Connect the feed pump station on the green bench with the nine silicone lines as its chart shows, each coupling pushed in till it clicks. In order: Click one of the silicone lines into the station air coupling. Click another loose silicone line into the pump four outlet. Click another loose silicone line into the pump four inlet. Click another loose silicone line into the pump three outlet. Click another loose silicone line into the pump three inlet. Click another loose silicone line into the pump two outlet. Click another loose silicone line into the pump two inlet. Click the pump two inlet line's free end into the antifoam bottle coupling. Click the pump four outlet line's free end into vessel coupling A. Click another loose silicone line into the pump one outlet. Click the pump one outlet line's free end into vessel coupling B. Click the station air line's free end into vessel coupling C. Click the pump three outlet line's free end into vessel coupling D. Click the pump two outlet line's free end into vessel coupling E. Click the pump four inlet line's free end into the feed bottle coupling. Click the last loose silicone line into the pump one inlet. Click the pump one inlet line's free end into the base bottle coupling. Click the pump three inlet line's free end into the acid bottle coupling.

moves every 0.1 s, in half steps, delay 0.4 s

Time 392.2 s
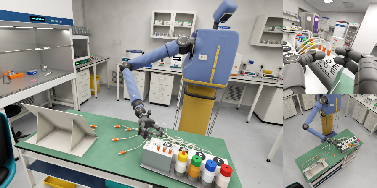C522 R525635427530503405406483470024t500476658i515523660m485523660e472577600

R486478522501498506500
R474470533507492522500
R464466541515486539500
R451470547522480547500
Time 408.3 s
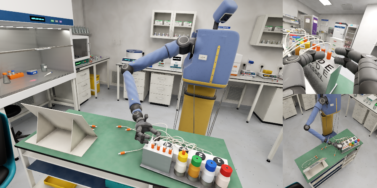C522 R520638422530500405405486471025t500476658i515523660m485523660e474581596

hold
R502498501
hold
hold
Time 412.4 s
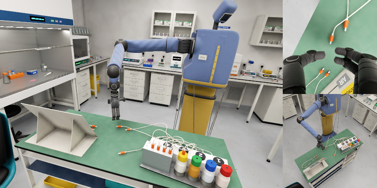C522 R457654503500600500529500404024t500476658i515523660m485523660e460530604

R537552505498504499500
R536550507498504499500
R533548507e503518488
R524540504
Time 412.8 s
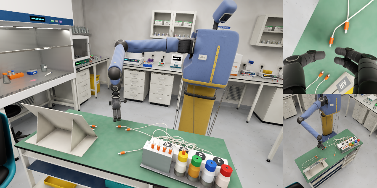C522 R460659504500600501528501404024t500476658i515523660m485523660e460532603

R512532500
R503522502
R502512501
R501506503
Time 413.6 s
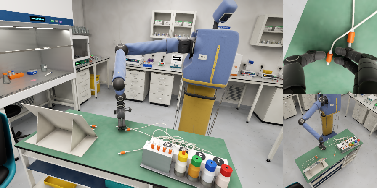C522 R468676505500600500526500403024t500476658i515523660m485523660e461538600

Rt500504500i500495500m500495500
R502498501
hold
Rt500503500i500495500m500496500
Rm500496501
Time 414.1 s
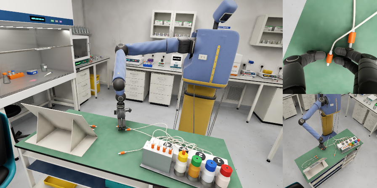C522 R468677505500600500526500403024t500476658i515523660m485523660e461539600

Rt500503501i500495501m500496501
Rt500503501i500495501m500496501
Rt500499500i500495500m500501500
Rt500503498i500497498m500497498
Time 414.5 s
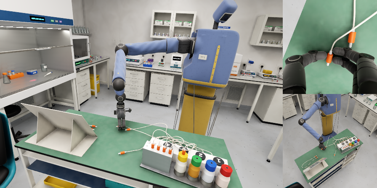C522 R468677505500600500526500403015t500480658i515517660m485518659e461539600

Rt500509495i500492496m500492496
Rt500515492i500489494m500487494
Rt500516491i500488493m500486493
hold
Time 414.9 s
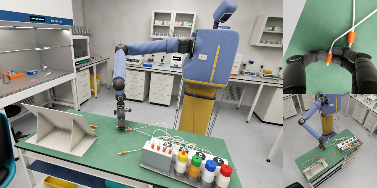C522 R468677505500600500526500403010t500482659i515513661m485515661e461539600

Ri500488493
hold
hold
hold
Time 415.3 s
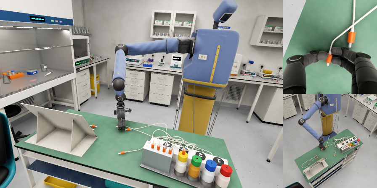C522 R468677505500600500526500403007t500483658i515512660m485514659e461539600

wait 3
R502494501
R502486501
R503474502
R503466502
R504460500
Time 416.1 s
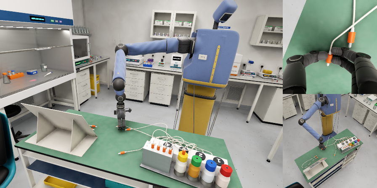C522 R468677505500600500526500403006t500484658i515512659m485514659e461539600

R503458499
R503468499
R503484499
hold
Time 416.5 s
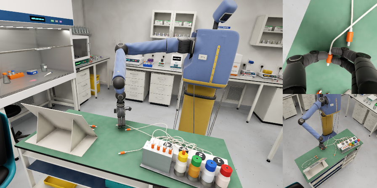C522 R468673505500600500526500403006t500484658i515512659m485514659e461537601

hold
hold
R503480502500502500500
R508462495496506500500
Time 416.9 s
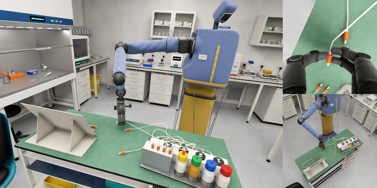C522 R468667505500600500526500403006t500484658i515512659m485514659e461535603

R519448474482518491500e497484538
R531442449468532484500e497486553
R541444429462538478500
R548452419461540472500
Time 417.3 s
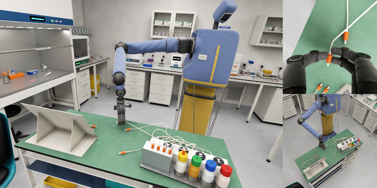C522 R468666505500600500525500403006t500484658i515512659m485514659e461535603

R550460416460540469500
R551460414458540466500
R551458414458538461500
R550456416460536459500
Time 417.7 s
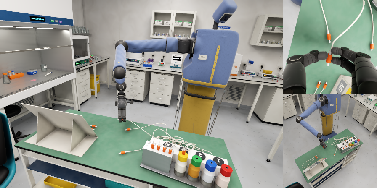C522 R473657497506598484508483402006t500484658i515511659m485514659e460532612

R553456415459534457500e504524512
R553458415460532455500
R554458413459530452500
R553462415461526451500
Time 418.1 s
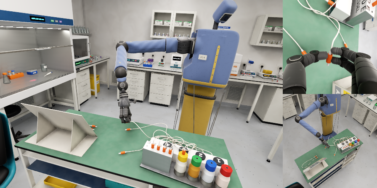C522 R485647475519585451469457415006t500484658i515512659m485514659e461535620

R551460414462524449500
R554460413463522447500e514572457
R555466412461518446500e520584444
R554474409461514446500e528602430
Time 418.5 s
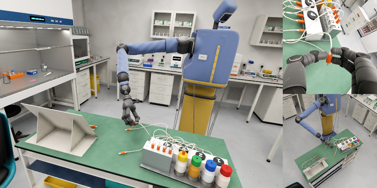C522 R494639458527564428440452435006t500484658i515511659m485514659e461541620

R548496412465512451500e539616421
R540514416471508457500
R530522436480506473500
R519520460
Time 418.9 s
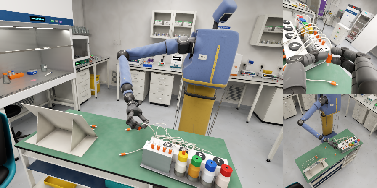C522 R506630436532527409413469461006t500484658i515511659m485514659e464555611

R511510483
hold
hold
hold
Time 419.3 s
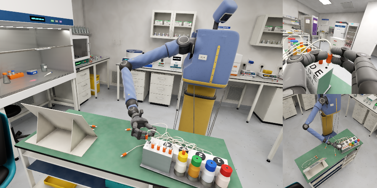C522 R514630419531502405406489469006t500484658i515511659m485514659e472576595

hold
hold
R503498499
hold
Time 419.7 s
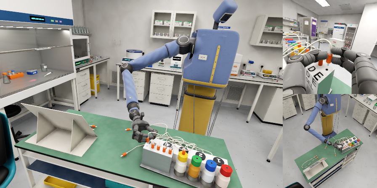C522 R515632416530498405405490471006t500484658i515511659m485514659e474579593

R503496499
hold
hold
hold
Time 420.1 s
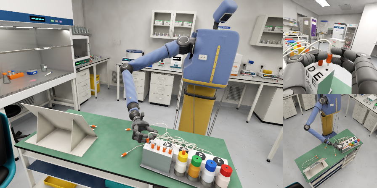C522 R515633416530498404405490471006t500484658i515511659m485514659e474579593

R503504502503498499500
R502512504
R502512504503500499500
R503510502
R503508502
R503510502
R504508500
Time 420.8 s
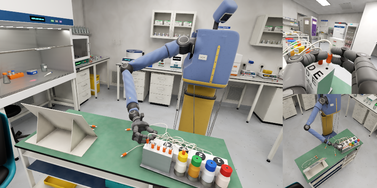C522 R515634416530500405405491470006t500484658i515511659m485514659e474579592

R504506500
R502504501
hold
hold
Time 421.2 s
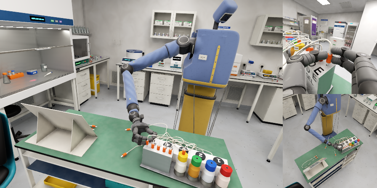C522 R515637416530500405405491470006t500484658i515512659m485513659e474581592

hold
R505502503498500506500e501498491
R508508503497500512500
R506512502
